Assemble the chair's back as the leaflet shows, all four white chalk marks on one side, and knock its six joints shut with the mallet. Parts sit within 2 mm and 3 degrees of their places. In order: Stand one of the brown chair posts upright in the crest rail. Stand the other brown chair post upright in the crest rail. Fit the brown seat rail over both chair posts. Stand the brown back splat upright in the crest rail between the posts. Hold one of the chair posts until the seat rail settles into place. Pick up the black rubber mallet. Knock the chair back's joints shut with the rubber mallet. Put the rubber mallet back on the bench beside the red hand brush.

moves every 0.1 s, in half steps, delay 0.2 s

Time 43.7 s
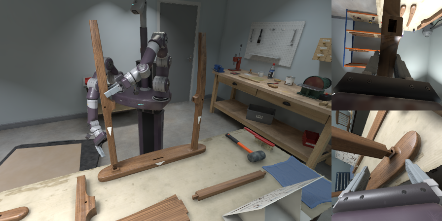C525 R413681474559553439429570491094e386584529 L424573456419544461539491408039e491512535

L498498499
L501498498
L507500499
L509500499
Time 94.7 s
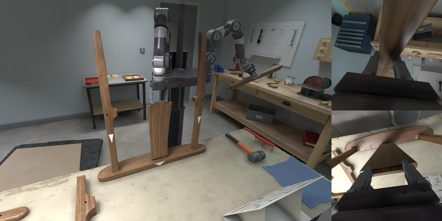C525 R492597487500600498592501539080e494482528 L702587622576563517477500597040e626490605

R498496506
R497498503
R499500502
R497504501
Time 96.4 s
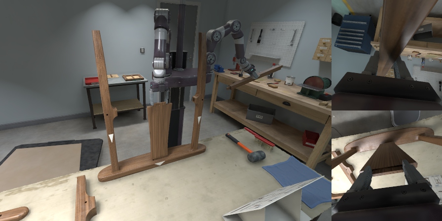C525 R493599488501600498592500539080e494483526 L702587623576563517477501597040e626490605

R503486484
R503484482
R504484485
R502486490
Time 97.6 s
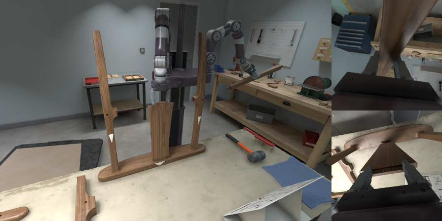C525 R494597484500600498592501539080e495482526 L702587622576563517477500597040e626490605

R491496507
R492496508
R492496509
R490496509
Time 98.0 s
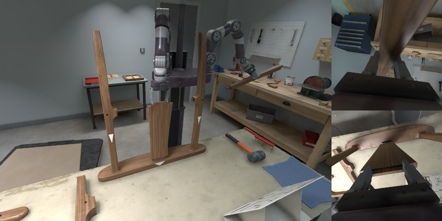C525 R493596485501600498592500539080e495482527 L702587622576563517477501597040e626490605

R492496508
R494494508
R491496507
R491496505
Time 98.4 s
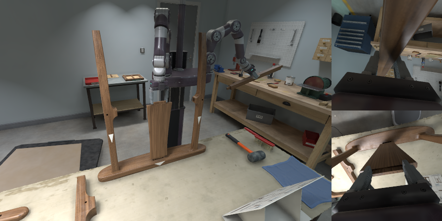C525 R492597487501600498592499539080e494482528 L702587622576563517477501597040e626490605

R495496507
R496498505
R495502502
R499504502
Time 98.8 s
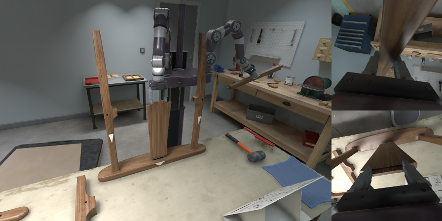C525 R491597488501600498592500539080e494482528 L702587622576563517477501597040e626490605

R500504500
R496504498
R497506501
R499506502
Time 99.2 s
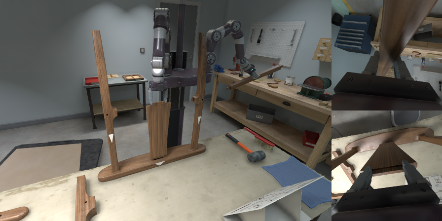C525 R491598488500600498592501539080e494483527 L702587622576563517477501597040e626490605

R497506501
R497506501
R497506501
R497506501
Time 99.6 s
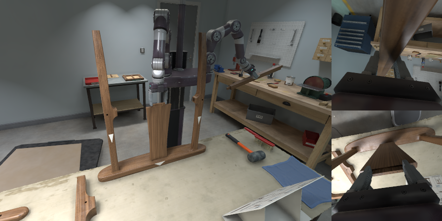C525 R491601488501600498592500539080e494484525 L702587622576563517477501597040e626490605

R497506501
R497506501
R497506501
R499508502
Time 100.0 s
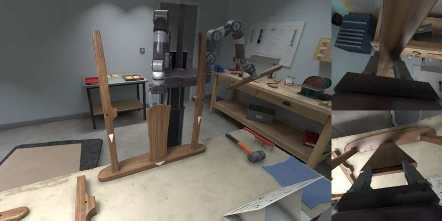C525 R491603488501600498592500539080e493485523 L702587622576563517477501597040e626490605

R497496501
hold
R498498499
hold
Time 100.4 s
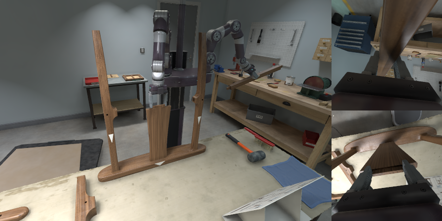C525 R491603488501600498592500539080e493485523 L702588623576563517477501597040e626490605

hold
hold
R497498501500500500514
hold
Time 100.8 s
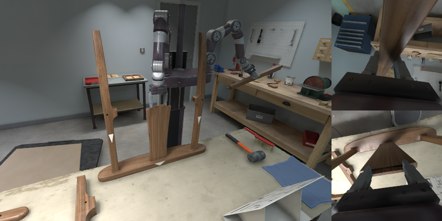C525 R491603488501600498592500539080e493485523 L702587622576563517477501597040e626490605

hold
R497500501
hold
hold
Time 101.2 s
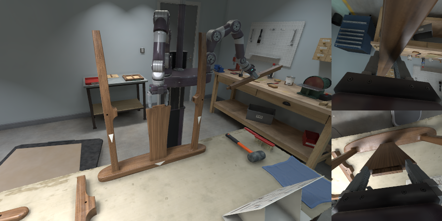C525 R491603488500600498592500539094e493485523 L702587623576563517477501597040e626490605

R498496499
R497482501
R497464503
R494450508
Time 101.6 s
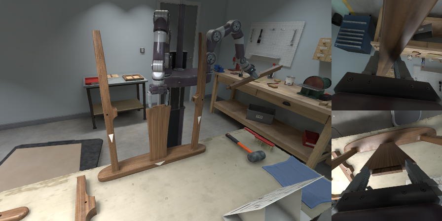C525 R491602488500600498592500539094e494484524 L702587623576563517477501597040e626490605

R489446519
R478448541
R466454559501504498500
R455466565503514499500
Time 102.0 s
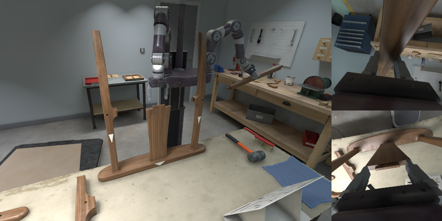C525 R489591492501600498592500539094e494478536 L702587622576563517477500597040e626490605

R445476561502524501500
R435486546502536501500
R429492535502546501500
R426494529502552501500
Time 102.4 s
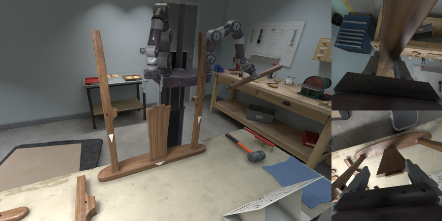C525 R479585505501600497597500524094e492474548 L702588623576563517477501597040e626490605

R425494529502552501500
R424494530502552501500
R425494533502552501500
R425494533502552501500
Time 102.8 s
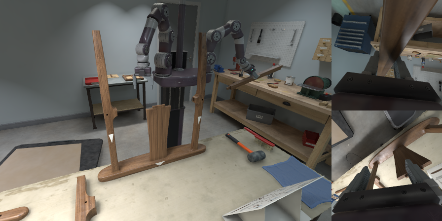C525 R464583511501600497599499486094e490474550 L702587623576563517477501597040e626490605

R429494528501548503500
R440496524501542503500
R455496518502532501500
R475498509502516501500
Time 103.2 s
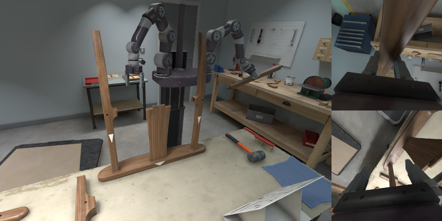C525 R450582517500600498588499453094e486474550 L701587623576563517477501597040e626490605

hold
hold
hold
hold
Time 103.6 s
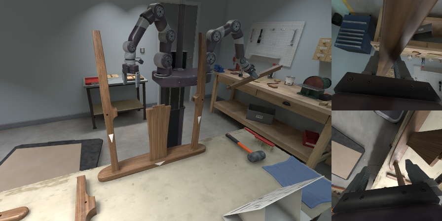C525 R447582518499600498585500447094e484474549 L701587623576563517477501597040e626490605

hold
R497502497
hold
hold
hold
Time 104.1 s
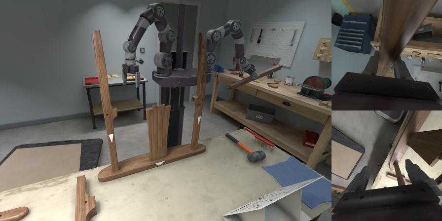C525 R447582518499600498585500447094e484474549 L701587623576563517477501597040e626490605

B499497501
B498491503
B496482506
B494473509
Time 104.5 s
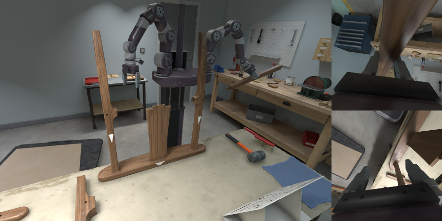C525 R447582518499600498585500448094e483474549 L701588623576563517477501597040e624490605

B491465511
B490457514
B489451516
B487445518
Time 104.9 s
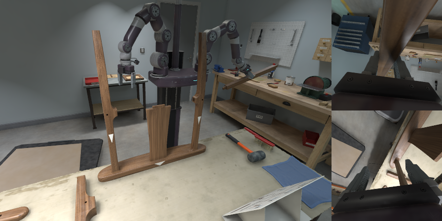C525 R436582513499600498587500450094e469475544 L687588625575563520474500597040e609490606

B486440520
B485435522
B485433522
B485432522
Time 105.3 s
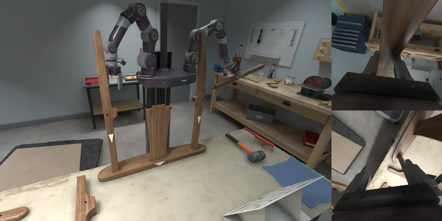C525 R417582503499600498589500455094e447474536 L661588630574563524469501595040e583490606

B485430523
B484431523
B484433522
B485436521
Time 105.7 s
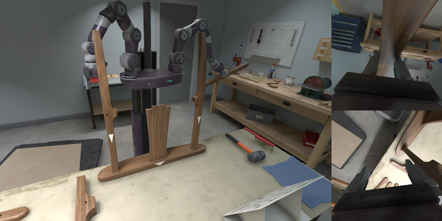C525 R392582490499600498592500461094e421474525 L628587632572563529463501593040e552490603

B486438521
B487443519
B489450517
B490456514
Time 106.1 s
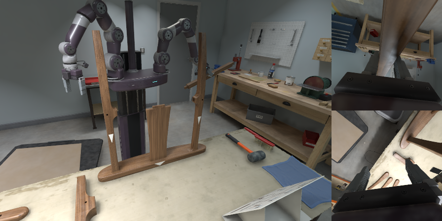C525 R371582476500600498594500467094e399474513 L597587633570563533457501590040e525490599

B492464512
B493472509
B495480507
B497488504
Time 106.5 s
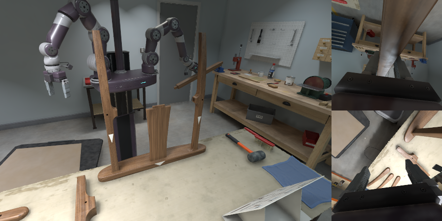C525 R358582466500600498596500471094e386474505 L577587632569563536453501588040e508490596

hold
hold
hold
hold
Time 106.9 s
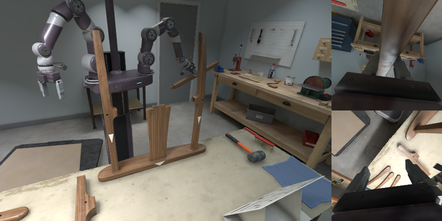C525 R355582463500600498596500472094e383474504 L572587632569563537452501588040e505490595

hold
hold
hold
hold
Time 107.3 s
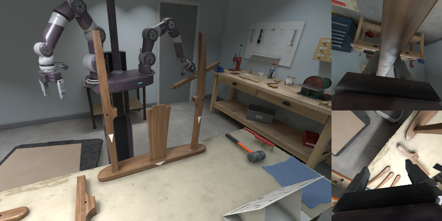C525 R356582464500600498596500472094e383474504 L573588632568563537452501588040e505490595

hold
R508526492497490507500e497504486
R515552485493480512500e490504467 Le498498499
R529568473484468513500e488510456 Le496500498
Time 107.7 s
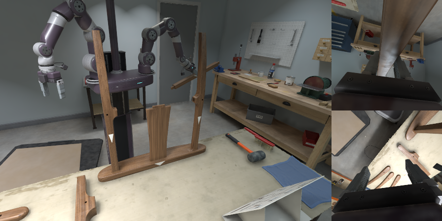C525 R356582463499600498596500472094e383475503 L573587632569563537452501588040e505490595

R537570466477462512500e493522456
R531560463477458514500e496526463
R519548465476458516500e492526462
R508534462475460518500e489522460
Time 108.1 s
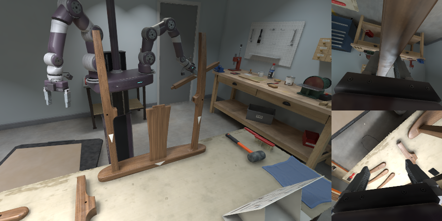C525 R362597458491598485600508495094e381478494 L573587632569563537452501588040e504490595

R500522459474464519500e488522462 L497496497502500501500
R502514451471464516500e487522470 L489502480502496512500
R514506443468464508495e486522477 L483510454499494522500
R538500447473466493500e483516478 L482516410492500523500e503490477
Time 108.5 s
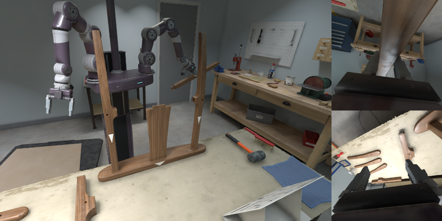C525 R363603450486592465595523521094e378483486 L573588632567564537452499588040e504490594

R564496458477464477495 L483520373484506522500
R581496474485464470500 L485520357480510517500
R586498491493462466494 L481520352477512512500
R585496506497460466500 L466522361482508507500
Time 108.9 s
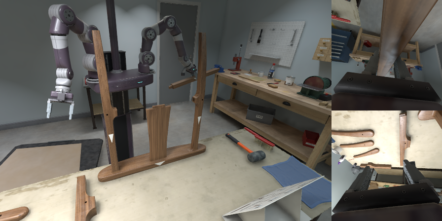C525 R373603440504584447589521540084e375486481 L569592611555577532452498587040e506486583

R577494513499458467495 L449522369489504506500
R566490513495458472500 L435520377494500504500
R555484508490456474495 L427518382499498502500
R543478506486456477500 L421514385504500502500
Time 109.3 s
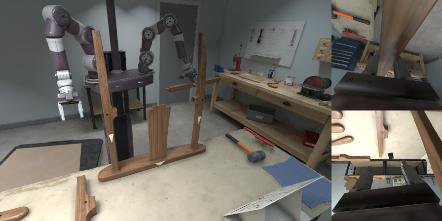C525 R390602441537579451577503564073e371488476 L562597582551583522454505589040e506485569

R537474505485456478494 L420508387505502504500
R530472506485454480500 L414502391506504507500
R524472510486454481500 L408498395506506507500
R519474512487454484500 L403492402503506508500
